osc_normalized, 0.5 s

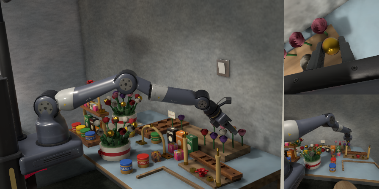R 729 -477 944, 61 -25 -75, -37 -93 1, 30. Base. Camera -514 -1550 1557, 56 79 -25, 81 -59 -7

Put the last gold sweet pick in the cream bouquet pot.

[-0.272, 0.263, 0.529, -0.113, 0.026, 0.353, 0.53, 0.000, 0.000, 0.000]
